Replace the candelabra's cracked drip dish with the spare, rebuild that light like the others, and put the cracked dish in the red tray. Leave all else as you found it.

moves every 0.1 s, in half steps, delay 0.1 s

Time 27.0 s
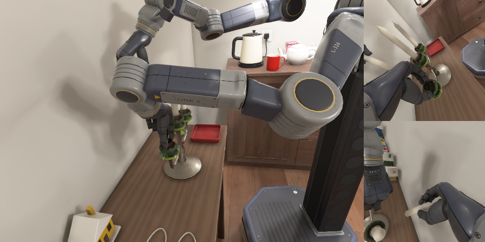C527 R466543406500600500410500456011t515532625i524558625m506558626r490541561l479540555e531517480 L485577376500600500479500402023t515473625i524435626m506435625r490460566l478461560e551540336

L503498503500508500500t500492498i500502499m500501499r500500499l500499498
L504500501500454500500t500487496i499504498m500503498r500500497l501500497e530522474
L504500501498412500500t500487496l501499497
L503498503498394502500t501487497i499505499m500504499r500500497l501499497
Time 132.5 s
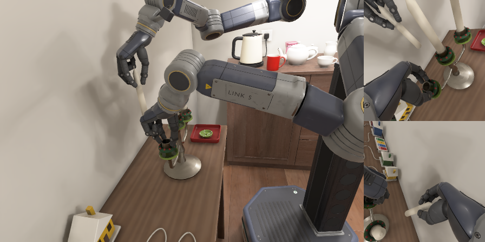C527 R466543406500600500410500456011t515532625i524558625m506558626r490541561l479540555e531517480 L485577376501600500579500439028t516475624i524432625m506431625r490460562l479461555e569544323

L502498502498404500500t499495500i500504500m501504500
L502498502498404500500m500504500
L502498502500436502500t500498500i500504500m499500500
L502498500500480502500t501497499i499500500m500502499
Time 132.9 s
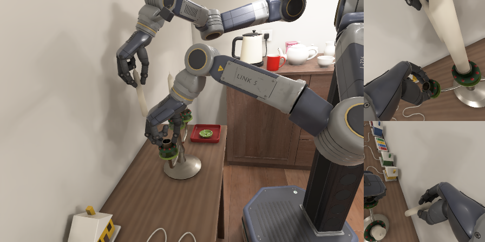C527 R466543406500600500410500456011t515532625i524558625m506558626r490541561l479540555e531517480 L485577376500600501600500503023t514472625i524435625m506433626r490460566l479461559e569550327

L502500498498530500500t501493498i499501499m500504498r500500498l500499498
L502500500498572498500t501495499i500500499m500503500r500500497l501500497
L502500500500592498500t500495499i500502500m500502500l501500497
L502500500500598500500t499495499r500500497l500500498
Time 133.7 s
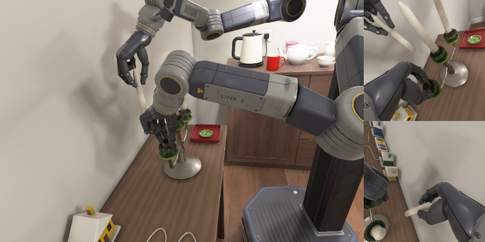C527 R466543406500600500410500456011t515532625i524558625m506558626r490541561l479540555e531517480 L485577376501600500551500414021t516471625i523435625m506434625r490460561l479460555e567544325

L502498502500598500500t498494498
L501498504500598500500
L501498504500598500500t497494498r499499499
L503498505500596500500e423444574
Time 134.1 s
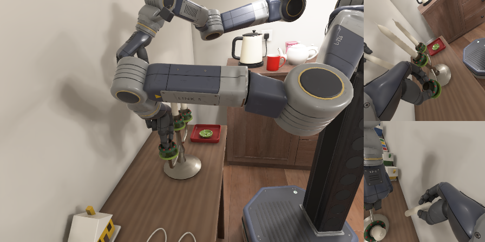C527 R466543406500600500410500456011t515532625i524558625m506558626r490541561l479540555e531517480 L485577376500600500480500402022t516471624i523435625m506435625r490459559l479459553e551536333

L503498505500564500500
L503496505500526500500
hold
hold
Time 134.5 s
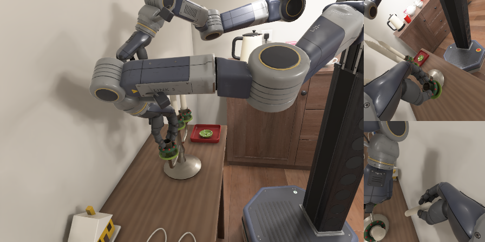C527 R466543406500600500410500456011t515532625i524558625m506558626r490541561l479540555e531517480 L485577376501600501444501417022t516472624i523435625m506435625r490458558l478459553e541528342

L503498505498502502500t497494499i500501500m500501500
L503498505498498502500t499498500
L503498503500472500500t500501500i500499500m500499500
L503498503500446500500t500497499m500501500r500501508l501502507
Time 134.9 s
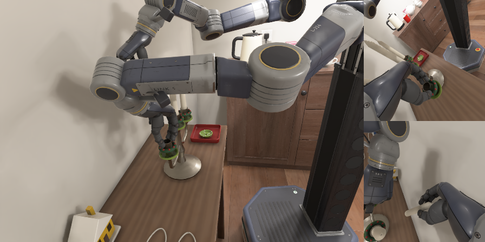C527 R466543406500600500410500456011t515532625i524558625m506558626r490541561l479540555e531517480 L485577376500600500447500415023t516473625i523435625m506435625r490458558l478459553e541528342

L504498501500434500500t500491498i500502500m500503499r500501506l501502506
L504498501500436500500t501488497i500504499m500504498r500500501l500500501e546530459
L503498503500462500500m500504499l501500497
L503498503500494500500l501500497
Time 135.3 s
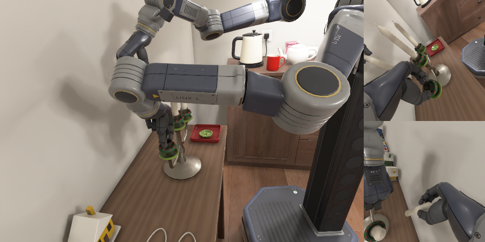C527 R466543406500600500410500456011t515532625i524558625m506558626r490541561l479540555e531517480 L485577376500600500489500401021t513472624i523436625m506435625r490459563l479460557e551535333

L503498503500528500500t504491498r500500497l501499498
L503498505500552500500m500505498l500500498
L503498505500562500500r500499497l500500498
L505498503500562500500m500503499r500499497l500500498
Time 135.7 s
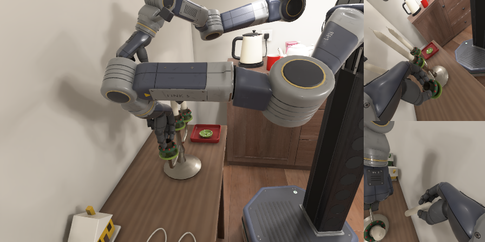C527 R466543406500600500410500456011t515532625i524558625m506558626r490541561l479540555e531517480 L484577376501600500466500406021t516472624i524435625m506437625r490459560l479460554e547533336

L506498501500540500500
Lt498490498r500499498l500499499
hold
L506498501
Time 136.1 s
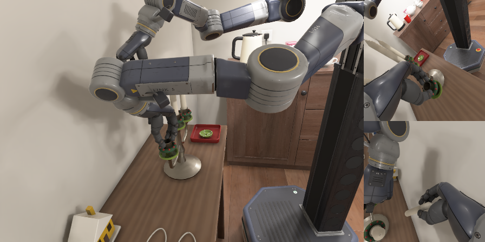C527 R466543406500600500410500456011t515532625i524558625m506558626r490541561l479540555e531517480 L484577376501600500445501417021t518472625i524435625m506437625r490458557l478459552e541529343

Lt497493498m500501499l500499499
Lt499498500i500501500m500501500l500500499
L505496503t500501500i500499500m500500499l500501500
L503488503t501502500i500498500m500499500l500501501
L503480503500498502500t501503500i500496500m500497500e495484497
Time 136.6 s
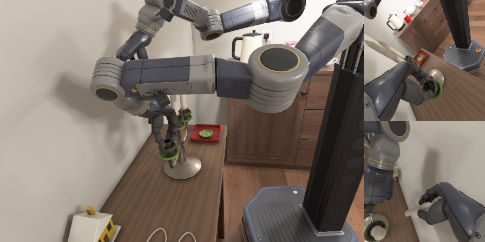C527 R466543406500600500410500456011t515532625i524558625m506558626r490541561l479540555e531517480 L485577376501600500445501417023t518473625i524435625m506436625r490458556l478459551e541529343

L504474501500490502500t500504499i500495500m500496500
L502474498500480500500t499507499i500492500m500491500r500501504l501501503
L502474492500472500500t498506499m500492500
R504498501 L501474484500468500500t498504500r500503504
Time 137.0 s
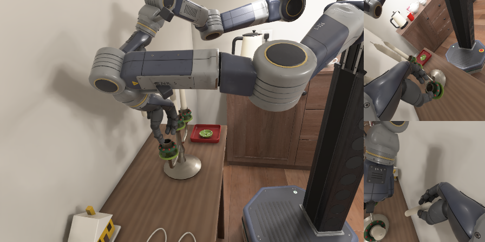C527 R466543406500600500410500456011t515532625i524558625m506558626r490541561l479540555e531517480 L485572376500600500451500413033t518478624i524429625m506431625r490458557l478460553e542527340

R508498491498502500500 L502480472500466500500r500501505l500499504
R515496479498506500500 L502490464500466500500t499500500
R524496464500510500500 L501496455500466500500r500499503l500500503
R531494451502516500500 L503496447500468500500r500500502
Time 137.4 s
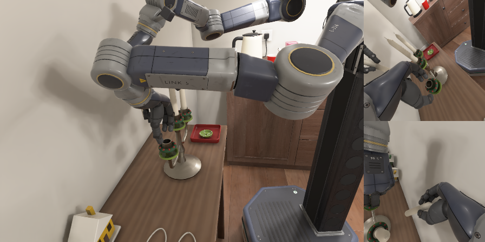C527 R467543404500600499409500458011t515532625i524558625m506558626r490541561l479540555e531517478 L484568370500600500475500403042t516482624i524425625m506425625r490460564l478460557e548529333

R541490439500522500500 L505494440500468500500e531500468
R549488431500528500500e512476433 L505492436500466500500l501500501e534496466
R550494427500528500500e519476422 L509490428500468502500
R546500428500526500500e526478418 L512488423500472502500
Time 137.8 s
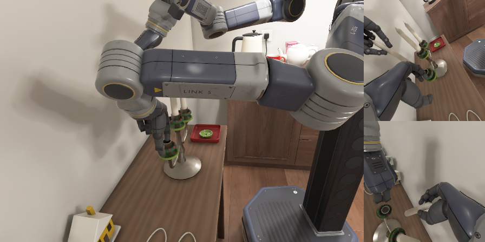C527 R476542390500600500404500473011t515532625i524558625m506558626r490541561l479540555e533514467 L485567356501600500501500400041t516482624i524425625m506425625r490460566l478461559e556529325

R537508442500520500500 L513490431500480500500
R525516460500512502500 L510492443500486500500
R512522480 L508494461498490500500
R505520497500502500500 L505494475498494500500
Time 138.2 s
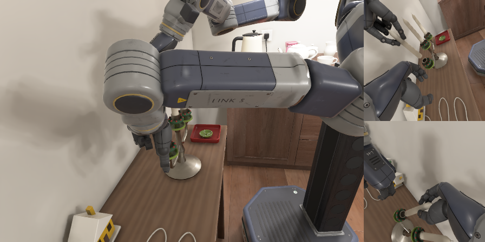C527 R484543377500600500401500488011t515532625i524558625m506558626r490541561l479540555e538511453 L487566341500600501517501402041t516482624i524425625m506425625r490460566l479460559e562529320

R503512503 L504496489
hold
hold
R503498503
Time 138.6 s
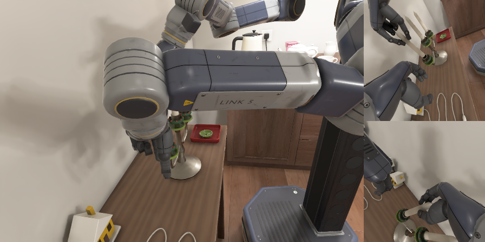C527 R484547376500600500401500489011t515532625i524558625m506558626r490541561l479540555e539512452 L488565337500600500520500402041t516482624i524425625m506425625r490460566l479460559e563528320

hold
R503500505
R503502505
R503506503
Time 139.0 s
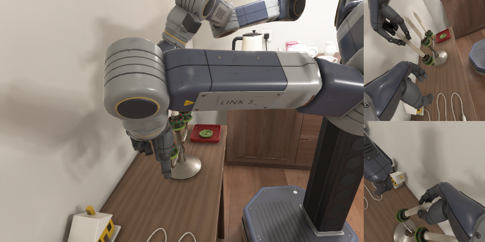C527 R484547376500600500401500489011t515532625i524558625m506558626r490541561l479540555e539513452 L488565337500600500520500402041t516482624i524425625m506425625r490460566l479460559e563528320

R503508503
R503508503
R502506502
R502506502
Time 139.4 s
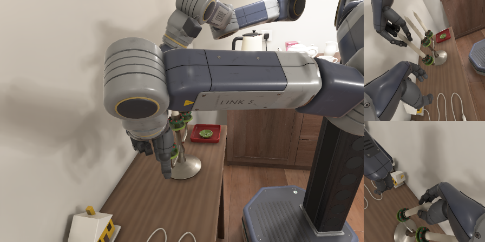C527 R484549376500600500401500489011t515532625i524558625m506558626r490541561l479540555e538514452 L488565337500600500520500402041t516482624i524425625m506425625r490460566l479460559e563528320

R503508503
R503508503
R503506503
R503504503
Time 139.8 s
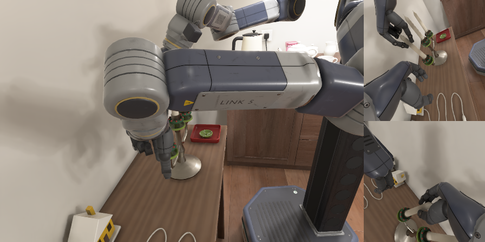C527 R484551376500600500401500489011t515532625i524558625m506558626r490541561l479540555e539515452 L488565337500600500520500402041t516482624i524425625m506425625r490460566l479460559e563528320

hold
R502498502
hold
R503498503
R503506503
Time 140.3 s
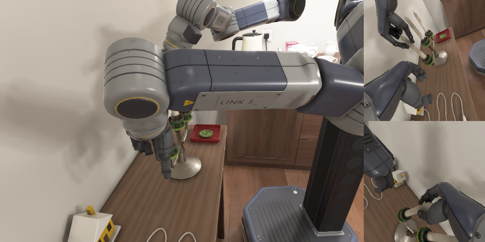C527 R484551376500600500401500489011t515532625i524558625m506558626r490541561l479540555e539515452 L488565337500600500520500402041t516482624i524425625m506425625r490460566l479460559e563528320

R503512503
R503514503
R503512503
R502510502
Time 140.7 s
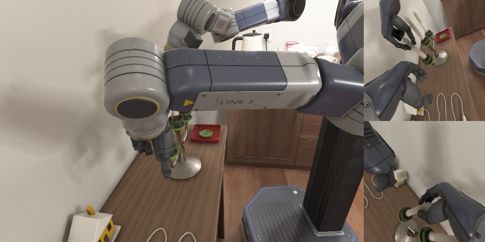C527 R484554376500600500401500489011t515532625i524558625m506558626r490541561l479540555e539517452 L488565337500600500520500402041t516482624i524425625m506425625r490460566l479460559e563528320

R502506502
hold
hold
Rt499502500m500499500 Lt499509500i500491500m500490500
R503498505t500501500i500500501m500499500 Lt499510500i500489500m500489500
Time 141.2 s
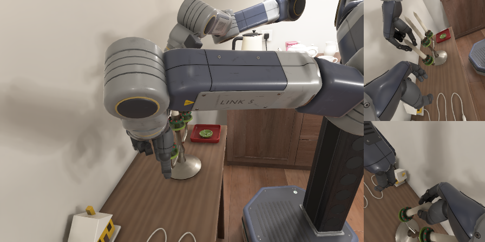C527 R484555376500600500401500489011t515532625i524558625m506558626r490541561l479540555e539518452 L488565337500600500520500402041t516482624i524425625m506425625r490460566l479460559e563528320

R503486505t500499500i500502500m500502500
R503472503t500497500i500503500m500503500
R502454500t500496499i500504499m500504499
R504444501t500493500i500509500m500509500r500500501l500500501
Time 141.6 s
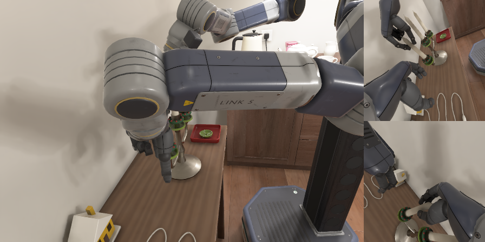C527 R484553376500600500401500489014t515531625i524559626m506560626r490541561l479540555e539516452 L488565337500600500520500402061t515491624i524415625m506415625r490460566l479460559e563528320

R506440501t500486500i500516500m500516500r500500502l500500502
R510442502t500480500i500522500m500521500r500499503l500499503
R526450495t500479500i500522500m500521500r500499503e506470491
R543460489t500487500e506478493
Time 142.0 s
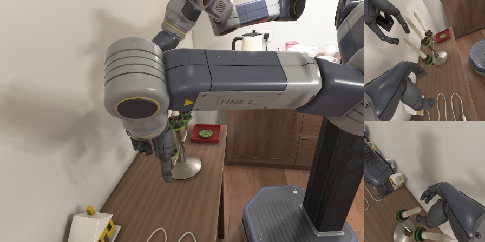C527 R485540376500600500401500489045t515516625i524576626m506577626r490541563l479540557e539510451 L488565337500600500520500402062t515491624i524414625m506415625r490460566l479460559e563528320

R565470485l500500501e506490493
R579480482r500500501e506498493
R575492485
R564498489
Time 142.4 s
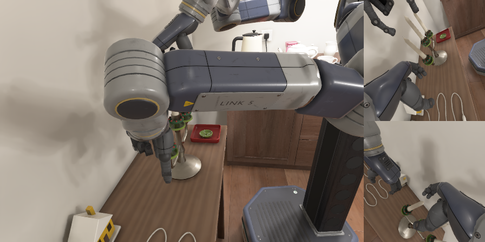C527 R497534372500600500401500489072t515503625i524590626m506590626r490540565l478539559e540507449 L488565337500600500520500402062t515491624i524414625m506414625r490460566l479460559e563528320

R546500493
R531496496
R516496501
hold
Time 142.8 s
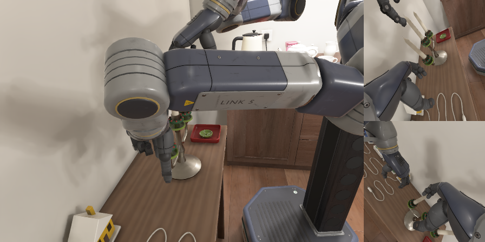C527 R508533370500600500401500489072t515503625i524590626m506590626r490540566l478539559e541508448 L488565337500600500520500402062t515491624i524414625m506414625r490460566l479460559e563528320

hold
hold
hold
hold
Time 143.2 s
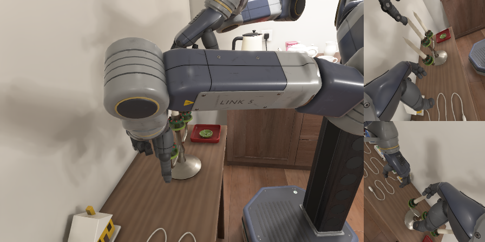C527 R508533370500600500401500489072t515503625i524590626m506590626r490540566l478539559e541508448 L488565337500600500520500402062t515491624i524414625m506414625r490460566l479460559e563528320

hold
hold
hold
hold
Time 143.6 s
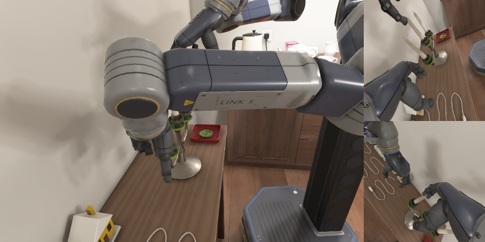C527 R508533370500600500401500489072t515503625i524590626m506590626r490540566l478539559e541508448 L488565337500600500520500402062t515491624i524414625m506414625r490460566l479460559e563528320

hold
hold
hold
hold
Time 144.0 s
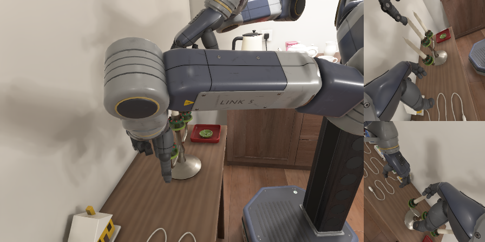C527 R508533370500600500401500489072t515503625i524590626m506590626r490540566l478539559e541508448 L488565337500600500520500402062t515491624i524414625m506414625r490460566l479460559e563528320

done
